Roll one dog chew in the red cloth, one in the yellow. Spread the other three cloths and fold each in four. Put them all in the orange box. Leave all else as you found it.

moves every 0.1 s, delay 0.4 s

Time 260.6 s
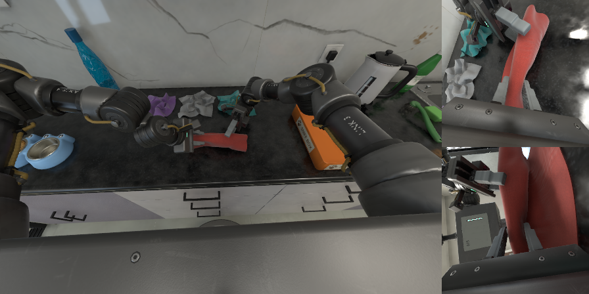C556 R510614339454518413499598521042e567557337 L486616340548576544505547412028e392545318 E497556

R501499501516500501500 L500500498484501499500
R501500501517500501500 L500499498484501499500
R501499502517500500503 L500499499484500499500
R500499502517500501500 L500500499483500499500
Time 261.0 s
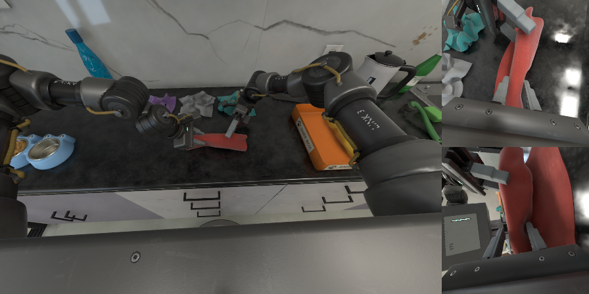C556 R510615339454533417498592538045e573550338 L486616340549582529506530405028e392543318 E497556

R500499501517500501500 L500500499482500498500e504498502
R500499501518500501500 L500500499482500498500
R501500500518500501504 L500499500482500499506
R501499501519501501500e518478494 L500499499481500499506
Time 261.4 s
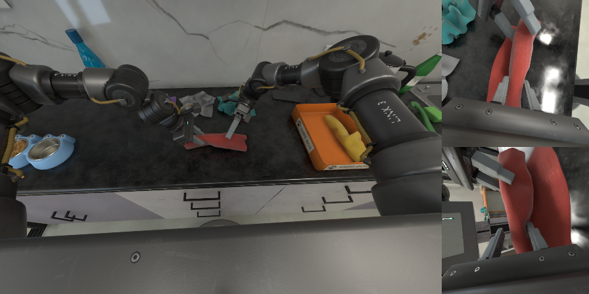C556 R510615340454550427497581558048e579542337 L486616340550586510506508401027e393543319 E497556

R501499500519501501500 L501499499481500499500
R500499501519500501500 L500500499481500499500
R500500500519500501500 L500500499481501499500
R500500500519500501500 L500499499481500499500
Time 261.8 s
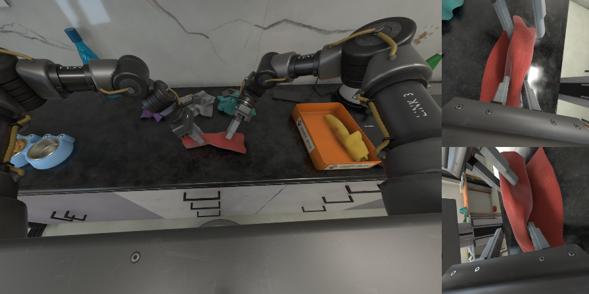C556 R510614340453565441495565576052e587535335 L486616340551585489506484402026e396542320 E497556

R500499500519500501500 L500499499481500499500
R500499500519500501500 L500499499482500499500
R500500500519500501500 L500499499481501499500
R500501500518500501500 L500499499482500499500
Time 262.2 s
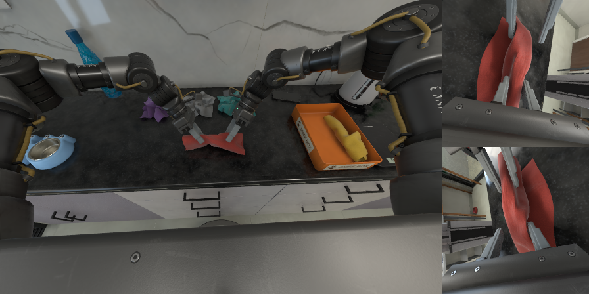C556 R510615340452578460495543590052e593529332 L486616339553578467505459409026e402545323 E497556

R500501500518500501500e504488495 L500500499481500499500
R500501500518500501500 L500499499482500499500
R499500501518500500500 L500499499482500499500
R499500501518500500500 L500498499483500499500
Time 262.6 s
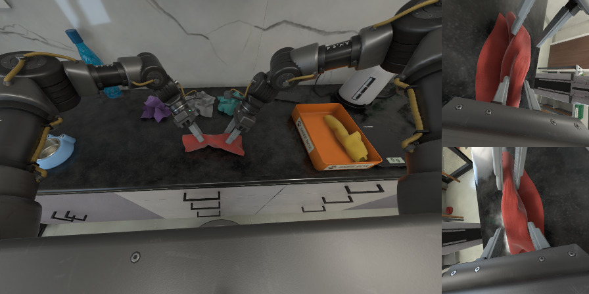C556 R510615340450585481495519598052e597525330 L486616339553567448504437423026e411547326 E497556

R499500501517500501500 L501499499483500499500
R500501500517500501500 L501498500483501498500
R500501501516501501500 L501499500484501498500
R499501501516500501500 L500498499485500499500e517510501
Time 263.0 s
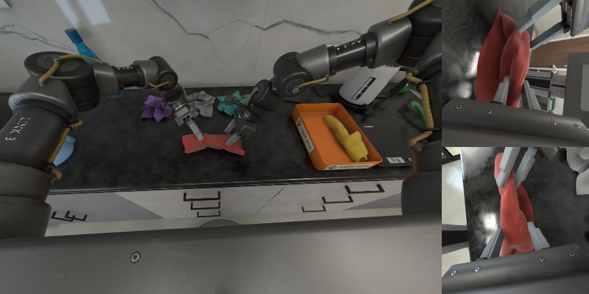C556 R510615341450586502495495600052e597521329 L486615339554552434504420440026e423549329 E497556

R498501501515500501500 L499498499485500499500
R498501501514500500500 L499498499486500499500e505515499
R499502501513500500500 L500499499486500499500e503518499
R499501501513500501500 L500499500487500499500e499518499
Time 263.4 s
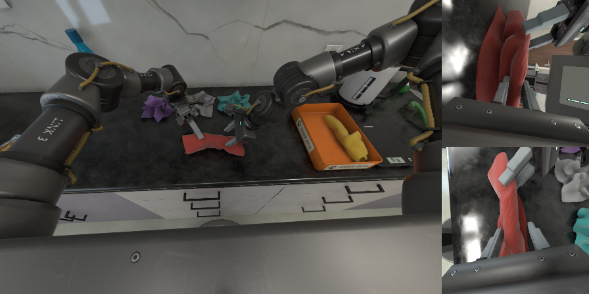C556 R510615341449583521495472596052e597522329 L486615339555535424502409459026e434552330 E497556

R499501501511500501500 L500499500489500499500
R500501501507500500500 L500499500493500499500
R500500500503500500500 L501500499
hold
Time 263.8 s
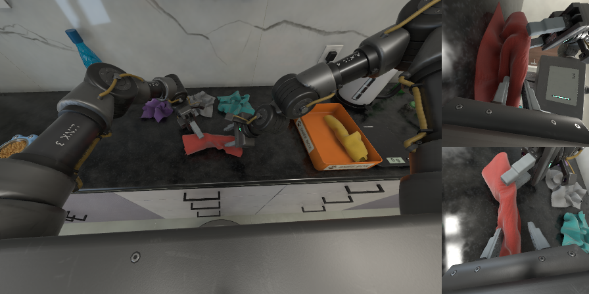C556 R509615342448577536495455589052e596525331 L486614339555520419501403477026e436558330 E497556

hold
hold
hold
R500498500 L499497500e495499501
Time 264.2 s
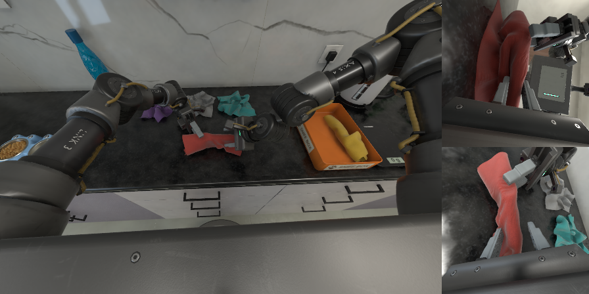C556 R509616342448574543495447585052e595527331 L486615339555512417500401486026e437561330 E497556

R500495499 L499494500e492496502
R501493499 L500491499e490494501
R501490499 L500490499e492492501
R502491499 L500490498499500500500e493494499
R501491499 L499490499e491494500
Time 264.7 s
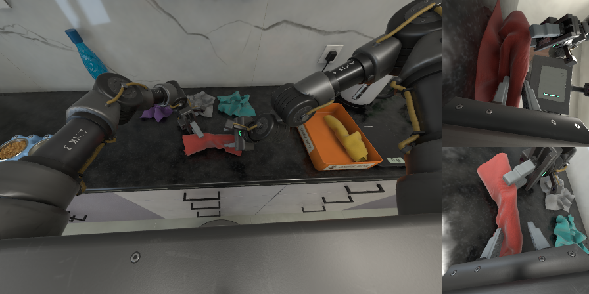C556 R509614342448574543496447585052e595525330 L486613339555512417500401485026e435559330 E497556

R501492499 L500491499e492495499
R501492499500500500503 L499492499e493494501
R501493499500500500503 L499492499500501500500e493495499
R501494499500500500503 L500493499
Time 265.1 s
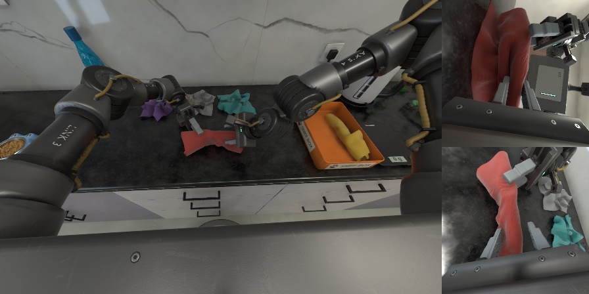C556 R510610341448574543496447585052e596521329 L486609338555512417500401486026e432556330 E497556

hold
L500498500
R500500500
hold
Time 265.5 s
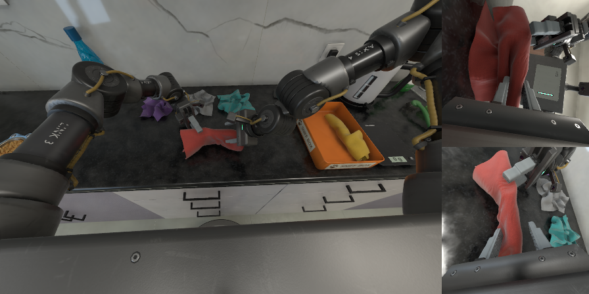C556 R510607341447574543496447585055e596518328 L486605338554512417501401486026e429554330 E497556

hold
hold
hold
hold
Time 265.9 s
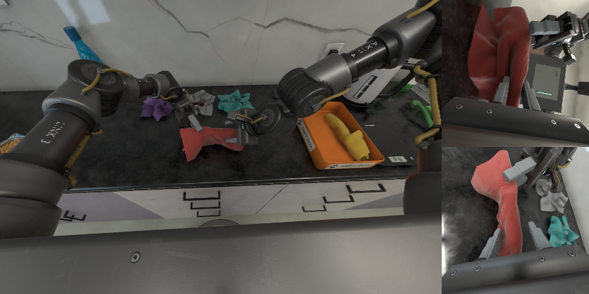C556 R510607341448574543496447585055e596517328 L486605338554512417501401486026e429554330 E497556

hold
hold
hold
hold
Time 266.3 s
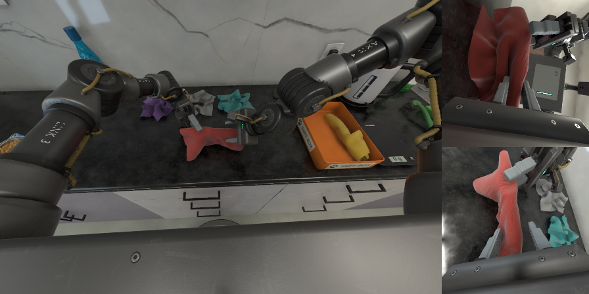C556 R510607341448574543496447585055e596517328 L486605338554512417501401486026e429554330 E497556

hold
hold
hold
hold
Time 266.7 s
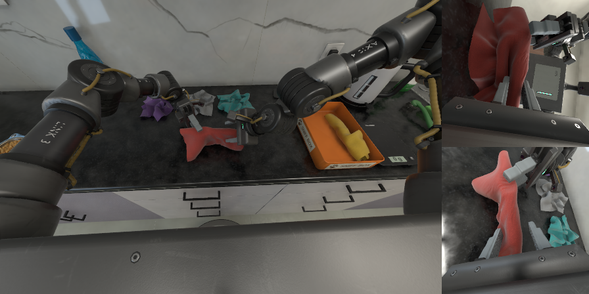C556 R510607341448574543496447585055e596517328 L486605338554512417501401486026e429554330 E497556

hold
hold
hold
R500497502 L500498502504499500500
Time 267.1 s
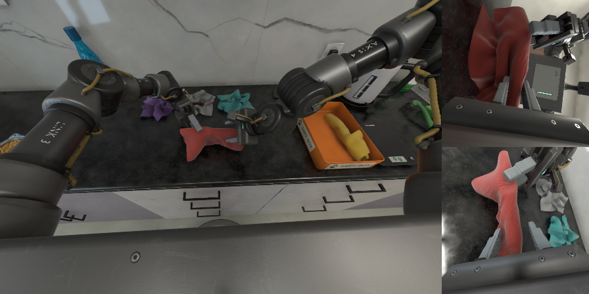C556 R510607341448574543496447585055e596517328 L486605338554512417501401486026e429554330 E497556

R500495504499500500500 L500496505509499500500
R499493506498501500500 L499494507513499501500
R499492507 L500493507514500501500
R499491508498500499500 L500492508515500501500
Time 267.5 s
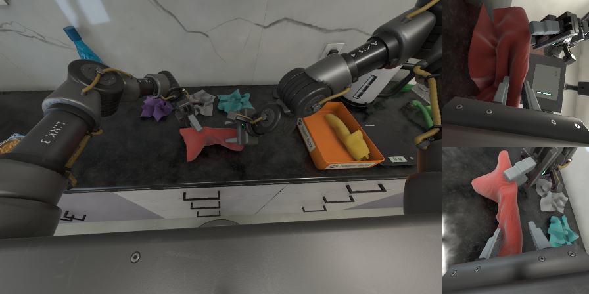C556 R510606341448574543496447585055e596517328 L486605338554513417501401485026e429553330 E497556

R500491509498500499500 L500492508516500501500
R500491509497500500500 L499492509517500501500
R499491509497500500500 L499492509518500501500
R499490510497500500500 L499492510518500501500
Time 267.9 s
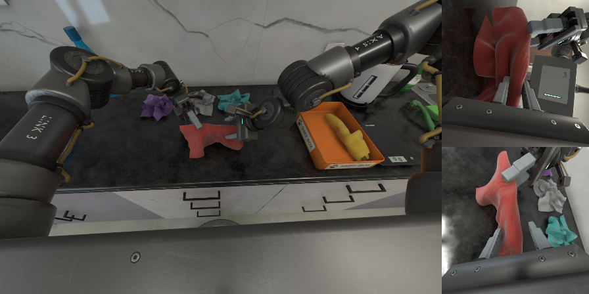C556 R510603344448575541496449586055e597514327 L486602341555529421502406467026e426545330 E497556

R499490510498500500500 L500492510518500501500
R499491511497500500500 L499492511518500501500
R499492510497500500500 L500492511517501501500
R500492511497500500500 L499493512517500501500
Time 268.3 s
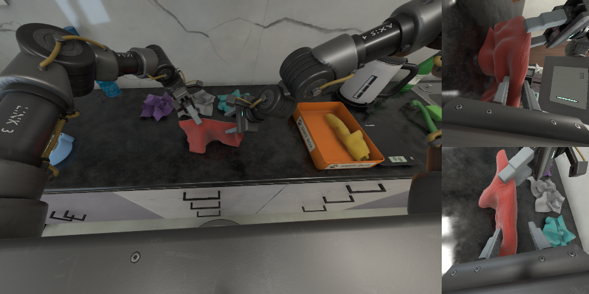C556 R509600348448577538496453588055e598512325 L485599345554547430503416446026e423535328 E497556

R500492512497500500497 L499493512518500501500
R499493513496500499500e498494498 L499493513518500500500
R499492513496500499500e497494498 L499492514519500501500
R499492514496500500500e496496499 L499493515519500501500
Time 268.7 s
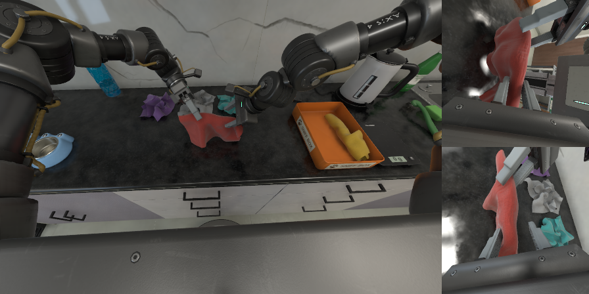C556 R509597352448578535496457590055e599510324 L485596349553563443504431428026e419527326 E497556

R499493515496500500500 L499492516519500501500
R500493515496500500500 L500493516518500501500
R500494514496500500500 L499494516518500501500
R499495514496500500500 L499495515517500501500e494485492
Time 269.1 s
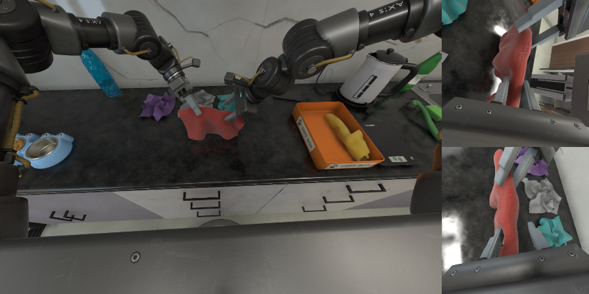C556 R509594357449580531495462592052e599509323 L485594355552576461505452413026e415519323 E497556

R499496513496500500496 L499495515516500501500
R499497513496500500500 L499496515515500501500
R500497514496501500500 L499498515515500500500
R499498514497501500500 L499498515514500500500
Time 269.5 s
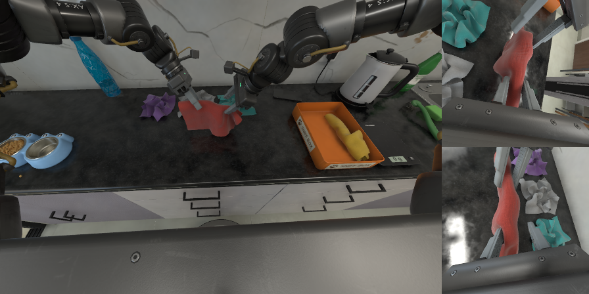C556 R509592363449582526495467594052e597509324 L485592361551584480505474404026e412514320 E497556

R499498514497500500496 L499498515514500500500
R499499514497500500500 L499498515514500501500
R500498514496500500497 L499498514513500501500
R499499512497500500500 L499498513511500501500
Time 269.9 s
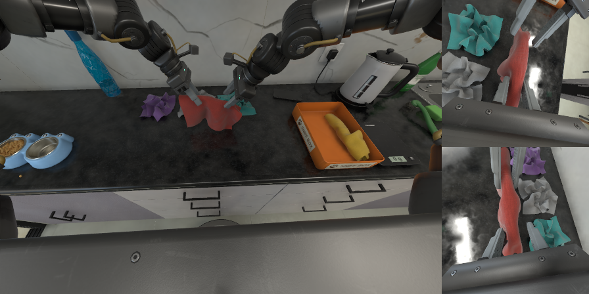C556 R508590368449583522496472596048e596509325 L484591367550586497505494400026e410511318 E497556

R499499511497500500500 L499498512510500500500
R499500509498500499500 L499498510509500500500
R500499508498500499500 L500498508507500500500
L500499505504500500500
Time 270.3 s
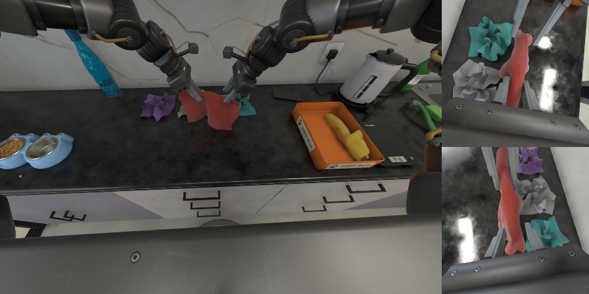C556 R508590374449584518496476597041e593511326 L484590372549586512505511401026e409510317 E497556

L500500502502500500500
L500500500
hold
hold
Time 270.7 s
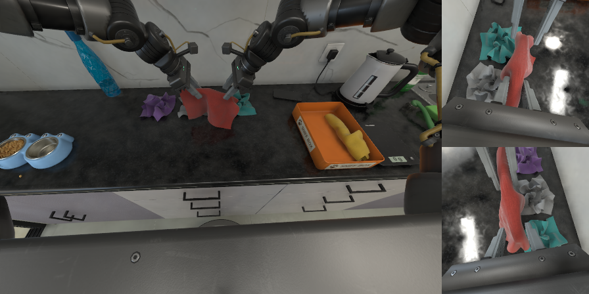C556 R508590377450585516495479598041e591511327 L484589376549585520505520402026e409509316 E497556

hold
hold
hold
hold
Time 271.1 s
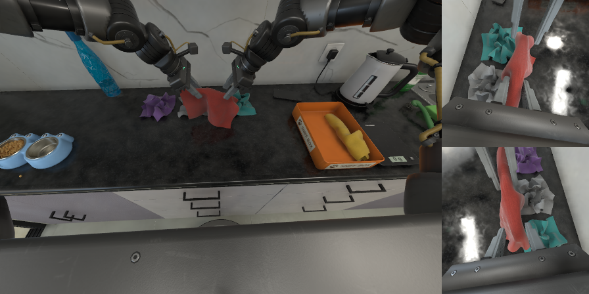C556 R508590377450585516495479598041e591511327 L484590376549585521505521402026e409509316 E497556

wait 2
R501501498 L501502497
R503502495500500500504e502497498 L501505495e500499500
R504502492 L501508493499500500500
R504502491499500500507 L501509492
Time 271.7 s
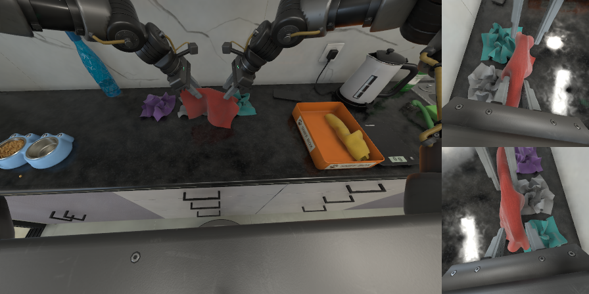C556 R508590377450585516495479598041e591511327 L484590376549585521505521402026e409509316 E497556

R505503490 L500510491
R505504490 L500511491499500499500
R504504489499500499500 L500512491
R504504489499500499504 L501512490
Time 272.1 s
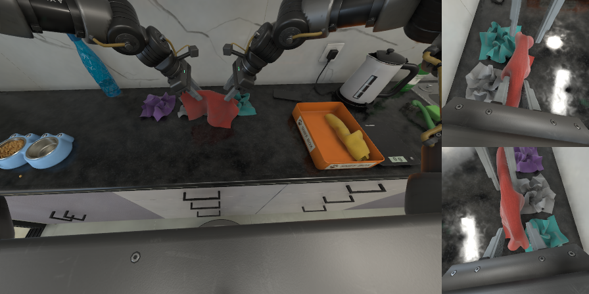C556 R509590375450585516495479598048e592511326 L484592374549585520505520402026e408510317 E497556

R504505488 L501513489499500500500
R504506488499500499500 L500513488
R504508487499500498500 L501514487498500500500
R504509486499500497500 L500515487
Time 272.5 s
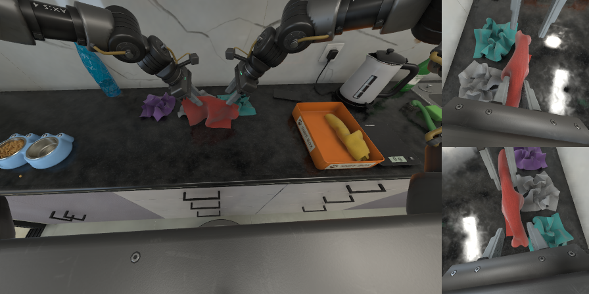C556 R511592371450586515495481598052e595511326 L484596371549585519505519402026e407512317 E497556

R503510485499500497500 L500516486
R503510485499501497500 L500516486499500500500
R502510485498501497500 L501515485
R502510485498500497500e496497500 L501515485498500500500
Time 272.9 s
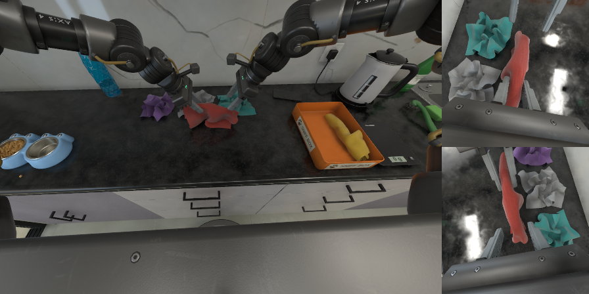C556 R512595366452587514495482598052e596511325 L485602366549585518505518402026e405515318 E497556

R501511485498500497500 L501515485498500500500
R501511485498500496500 L501515485498500500500
R500512485498501496500 L501514485498500499500
R501512485498501496500 L501514484497500499500
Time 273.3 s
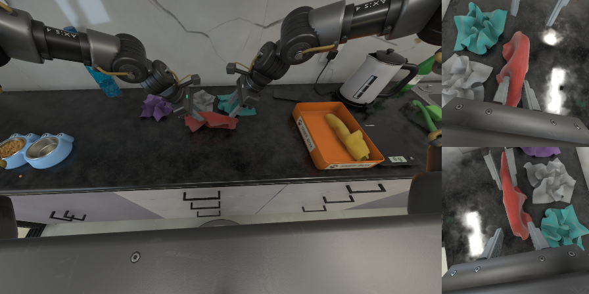C556 R513599360455589513495484599052e596511326 L485608360549585517505516402026e404518319 E497556

R500512485498500497500 L500514484497500500500
R500511486497500497500 L501513485497500500500
R500511486497500497500 L501512485497500500500
R500510487497500497500 L501511487497500499500e495511501
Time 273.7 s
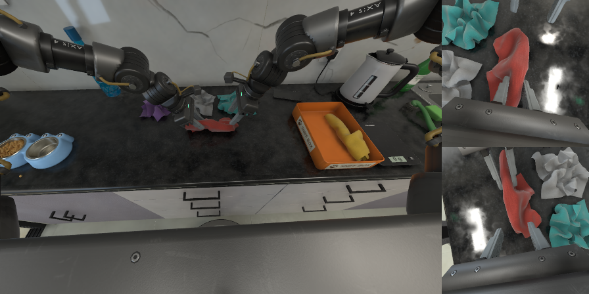C556 R514603355460591511495486599052e593511326 L485614355549586514505514401026e403522319 E497556

R500509488497500497500 L500510487497501500500e494513501
R500508490 L500508488497501500500e495514501
R500508490497500498500 L501507488497500500500
R500507490497500499500 L501508489497500500500
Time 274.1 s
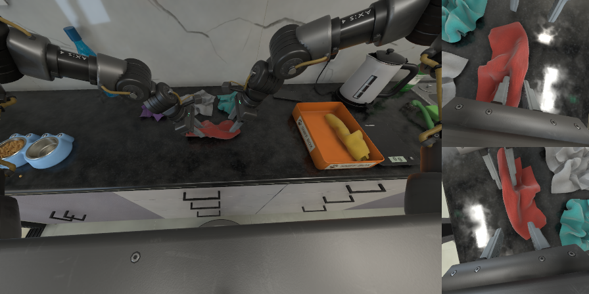C556 R514608349464593507495490599052e591512327 L485619349549586511506510401026e402526320 E497556

R500507490497500499500 L501507489497500500500
R500506490497500499500 L500507490497500500500
R500506492497500498500 L500506490497500500500
R500505493 L501505492
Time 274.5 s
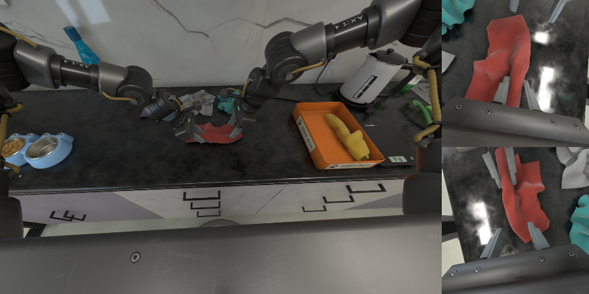C556 R514611345467594504495494600052e589513328 L486622344550586508505506400026e401530320 E497556

R500504494498500499500 L501504493498500501500
R501503495e497499500 L501504494
R501502497499500500500
R500501499 L500502498499500500500
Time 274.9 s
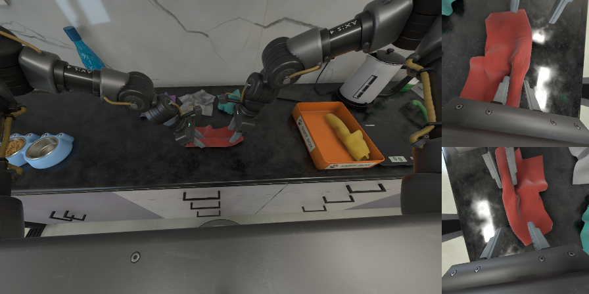C556 R514613342468595500495498600052e588514329 L486625340550586504505502400026e400532321 E497556

hold
hold
hold
L500500500500500500500
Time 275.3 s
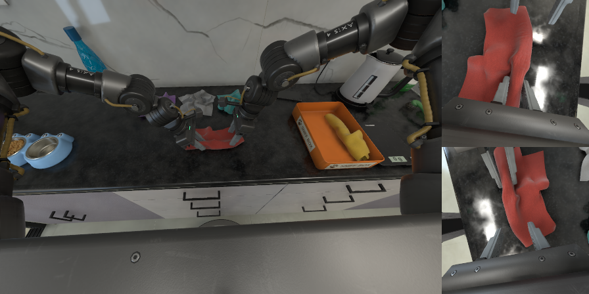C556 R514615340469595499495499600052e587514329 L486626339550587504506501400026e400532321 E497556

hold
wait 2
L500502499
R500500500499500500497 L499503499499501500510
L499503499499501501509
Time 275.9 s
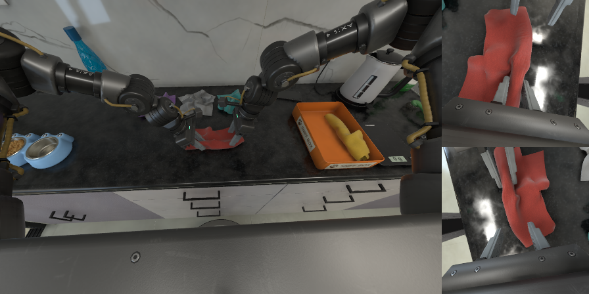C556 R514615340469595499495500600052e587514329 L486626339550586503506500400026e400533321 E497556

R500500500500501500496 L499503499499501501517
R500499500500501499500
R500499500500500499496 L499499500
L498497499
R499500501500500499496 L496495500500500501500
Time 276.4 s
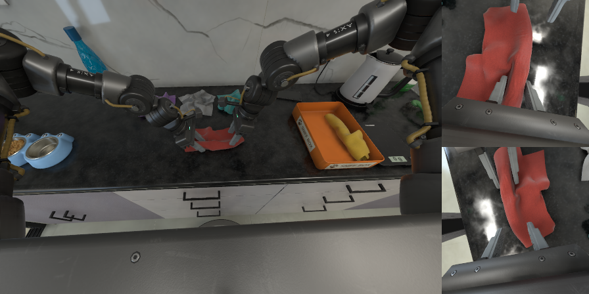C556 R514615340469595498495500600045e587514329 L486627338550587502505500400036e401533321 E497556

R499501502500500498500 L495492500500500502500
R498500502500500497496 L494489500500500502500
R498501501500500497500 L494487499500500503500
R497500501500500497496 L495488499500500504497
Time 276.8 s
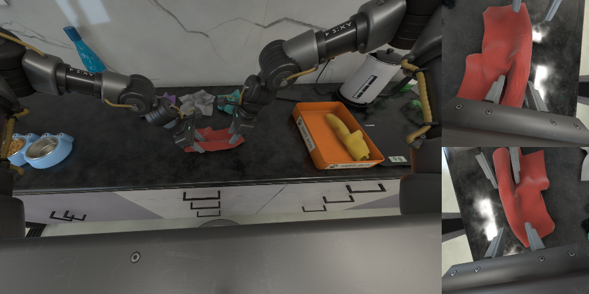C556 R514614340470595498495500600037e586514329 L485626338549587502505500400044e400532321 E497556

R498501502500500497500 L498489501500500506500
R498501502500500497496 L500491502499500508496
R498501502500500496500 L502491504499500511496
R498501502501500496496 L502491504499500512500
